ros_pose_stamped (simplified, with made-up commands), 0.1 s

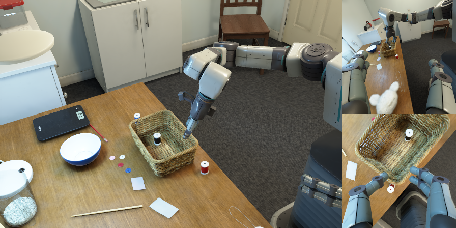R 575 -343 152, 24 -26 -94, -74 -67 0, 46, tips 0 -32 145, 12 31 146, -12 31 146. L 491 117 310, 0 -96 -26, -95 8 -29, 126, tips 0 75 145, 12 -74 147, -12 -74 147. Camera 985 351 847, -35 -71 -61, -88 47 -4
right_pose: {position: {x: 0.5752, y: -0.3434, z: 0.1518}, orientation: {x: 0.899, y: -0.400, z: 0.164, w: 0.072}}
right_gripper: {position: 0.0457}
right_thumb: {thumb_x: 0.0000, thumb_y: -0.0319, thumb_z: 0.1451}
right_index: {index_x: 0.0115, index_y: 0.0310, index_z: 0.1463}
right_middle: {middle_x: -0.0115, middle_y: 0.0307, middle_z: 0.1460}
left_pose: {position: {x: 0.4910, y: 0.1173, z: 0.3101}, orientation: {x: 0.468, y: -0.642, z: 0.489, w: 0.359}}
left_gripper: {position: 0.1261}
left_thumb: {thumb_x: 0.0000, thumb_y: 0.0752, thumb_z: 0.1454}
left_index: {index_x: 0.0115, index_y: -0.0741, index_z: 0.1465}
left_middle: {middle_x: -0.0115, middle_y: -0.0741, middle_z: 0.1465}

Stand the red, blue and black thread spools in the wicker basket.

right_pose: {position: {x: 0.5584, y: -0.3072, z: 0.1450}, orientation: {x: 0.915, y: -0.333, z: 0.214, w: 0.075}}
right_gripper: {position: 0.0460}
right_thumb: {thumb_x: 0.0000, thumb_y: -0.0320, thumb_z: 0.1451}
right_index: {index_x: 0.0115, index_y: 0.0314, index_z: 0.1463}
right_middle: {middle_x: -0.0115, middle_y: 0.0308, middle_z: 0.1460}
left_pose: {position: {x: 0.4910, y: 0.1170, z: 0.3101}, orientation: {x: 0.468, y: -0.642, z: 0.490, w: 0.359}}
